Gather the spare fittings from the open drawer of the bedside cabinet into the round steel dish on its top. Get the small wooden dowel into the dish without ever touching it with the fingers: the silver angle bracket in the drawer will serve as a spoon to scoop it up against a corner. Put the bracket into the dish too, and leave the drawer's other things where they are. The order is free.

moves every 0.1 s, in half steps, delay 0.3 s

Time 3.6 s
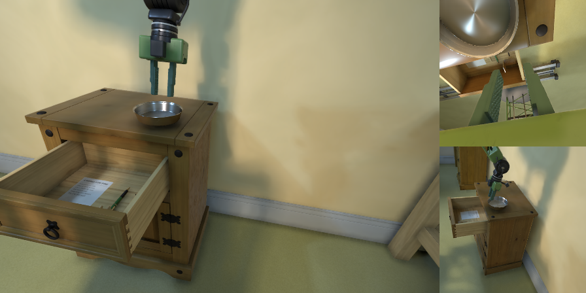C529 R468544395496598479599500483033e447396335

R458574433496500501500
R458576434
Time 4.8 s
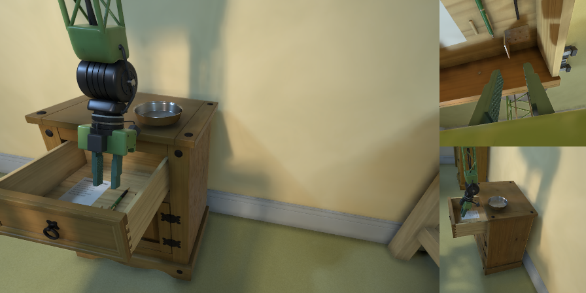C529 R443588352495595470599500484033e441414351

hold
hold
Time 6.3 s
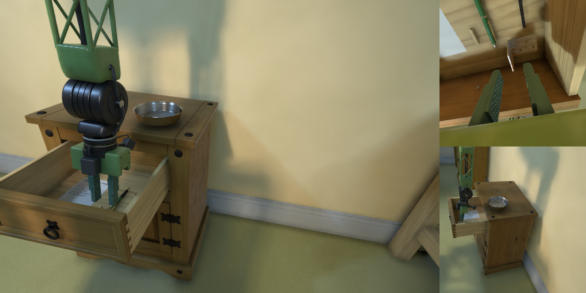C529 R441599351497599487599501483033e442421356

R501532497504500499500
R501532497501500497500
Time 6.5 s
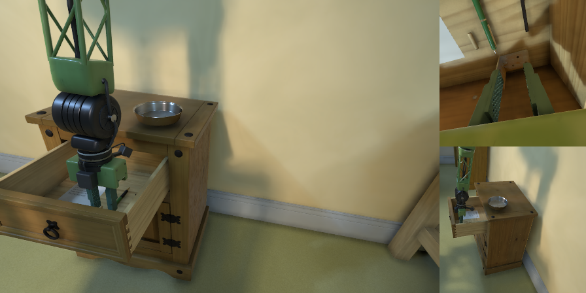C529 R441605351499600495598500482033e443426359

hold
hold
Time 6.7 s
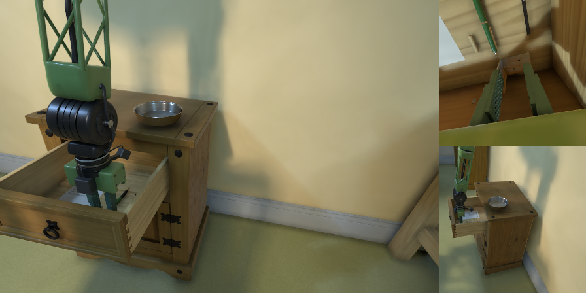C529 R440606351499600499598501482032e443427360

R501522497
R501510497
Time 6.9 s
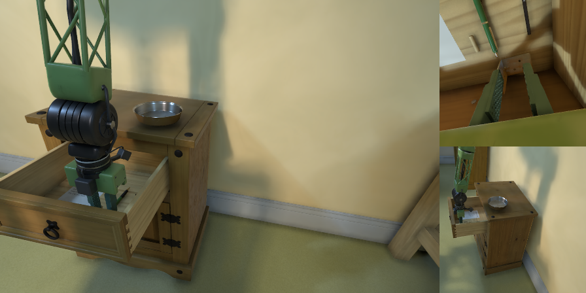C529 R440606351498600500598502482032e444427360

R499488498496496495500
R497468499492498495500
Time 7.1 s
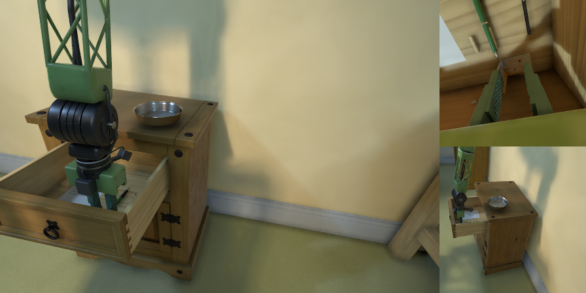C529 R440606351497600501598503481032e445427360

R489458500482500498500
R483462500474502504500
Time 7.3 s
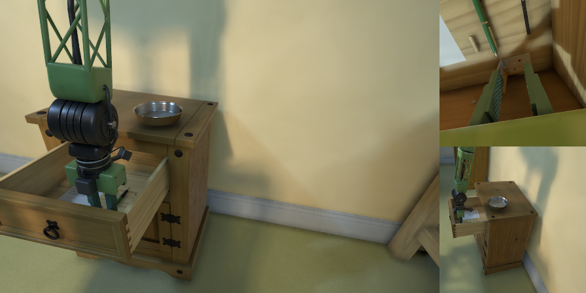C529 R441605351497600501598503482033e445427360

R482470498468502506500
R485472495469502503500
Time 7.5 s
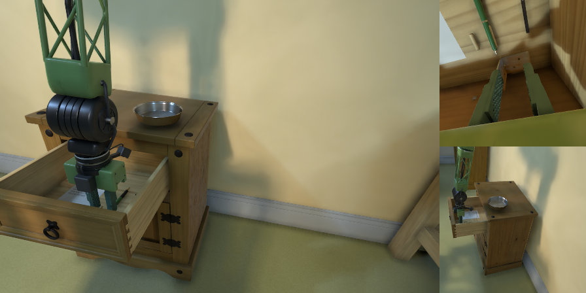C529 R440603351499600498598501483033e443424358

R489478498475502503500
R491484499484500502500
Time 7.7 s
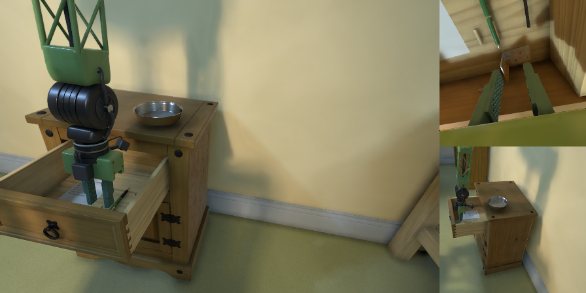C529 R438598351497599488598501482033e440420356

R497492499492500501500
R500498500
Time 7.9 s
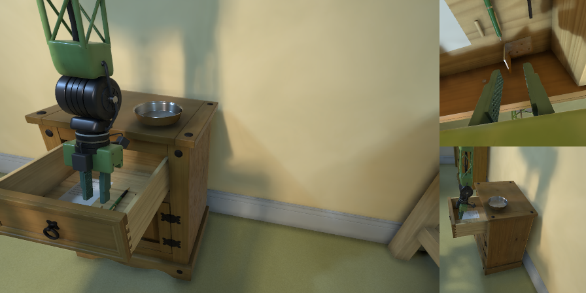C529 R437595350496597477598500481033e438418356

hold
hold
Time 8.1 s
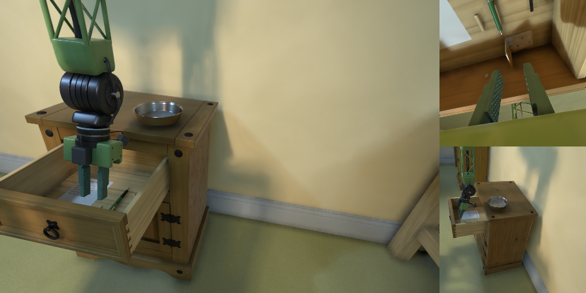C529 R436593350495595471598499481033e436418356

hold
hold
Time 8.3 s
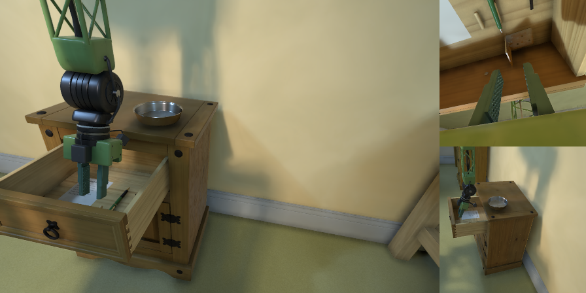C529 R436593350495595470598499481033e436418356

hold
R500502500
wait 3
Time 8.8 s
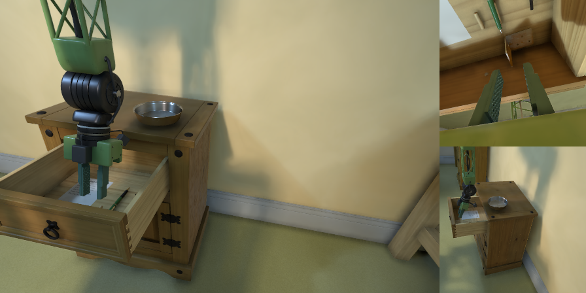C529 R436593350495595470598499481033e436418356

R499512496506498500500
R495524493515498499500
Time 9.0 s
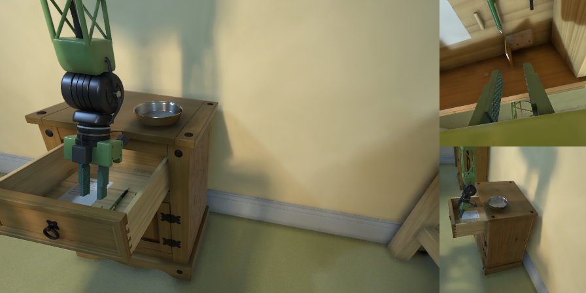C529 R436593350495595470598499481033e436418356

R492536490525496497500
R491544488532494494500
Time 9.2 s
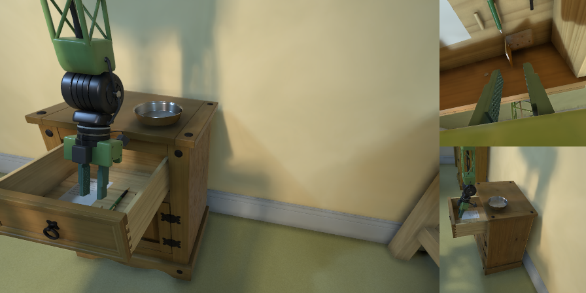C529 R436594350495595470598499481033e436418356

R492548490530496495500
R496548495524496495500
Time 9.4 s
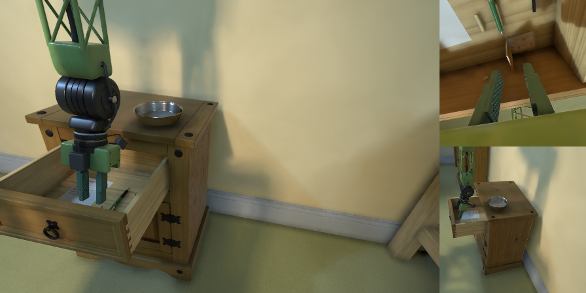C529 R435597349496597477598500482033e436420357

R499538498518498496500
R499528498510500498500
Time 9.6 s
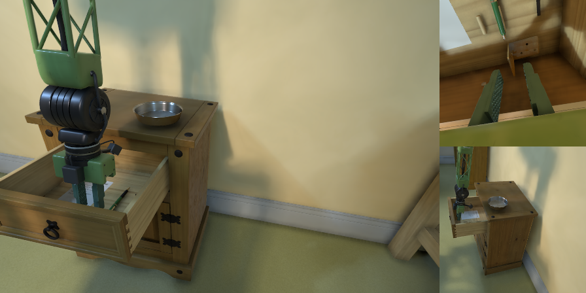C529 R434602348498599489599500485033e436422359

R500514500
R500506500
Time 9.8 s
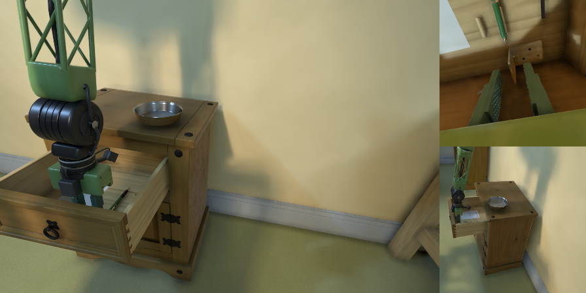C529 R434606348499600495599500486033e436428362

hold
hold
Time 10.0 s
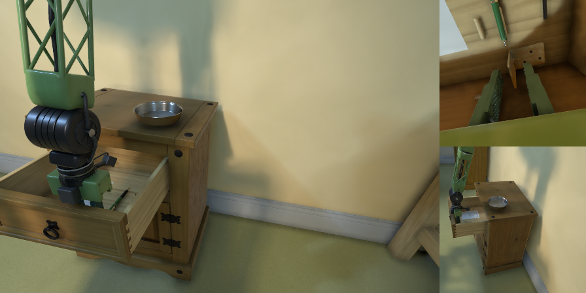C529 R434609348500600499599500486033e437431364

R500500500500500500467
hold
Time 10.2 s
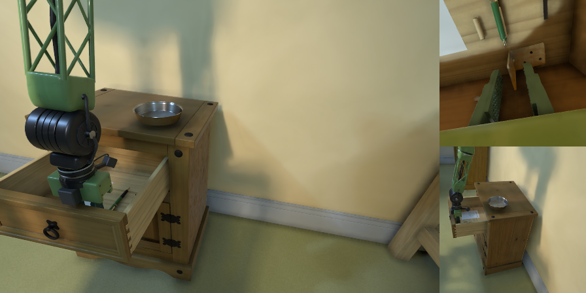C529 R434610348500600500599500486033e437432364

hold
hold
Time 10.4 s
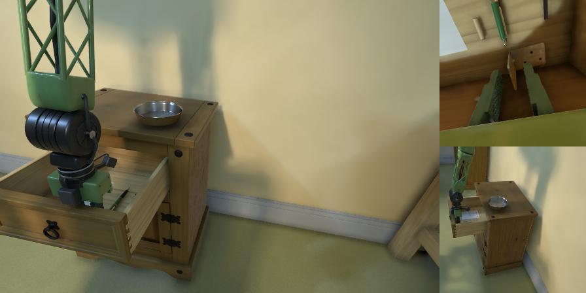C529 R434610348500600500599500486033e437432364

hold
hold
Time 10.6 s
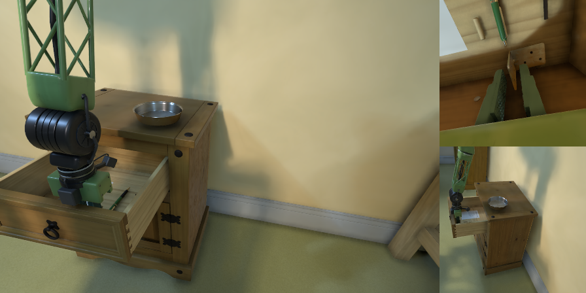C529 R434610348500600500599500486016e437432364

hold
hold
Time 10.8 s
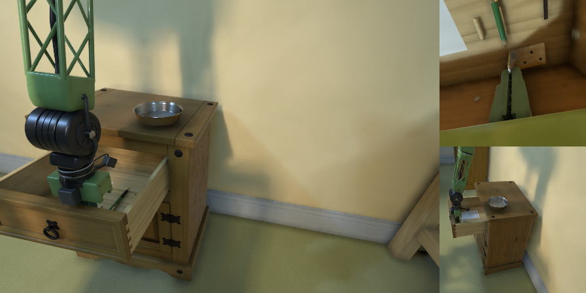C529 R434610348500600500599500486002e437432364

R500498500
R499490503
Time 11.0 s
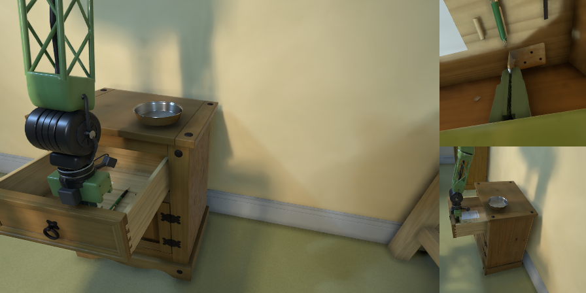C529 R434610348500600500599500486001e437432364

R498480507500502500500
R493474520501516502500
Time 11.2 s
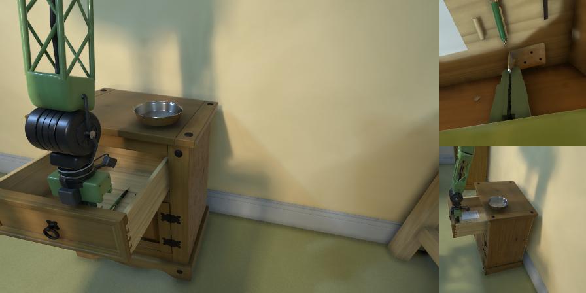C529 R434610348500600500599500486001e437432364

R489474534501530502500
R489482549503544501500
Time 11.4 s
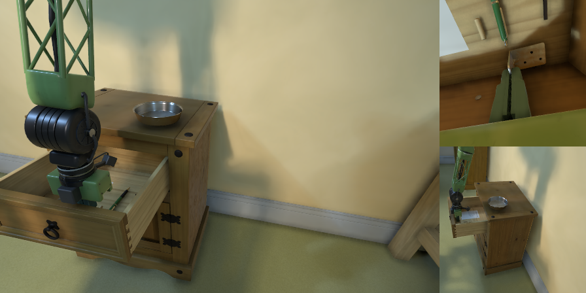C529 R434608348500600500599500485001e437431364

R487492556504554500500
R489498557505558502500
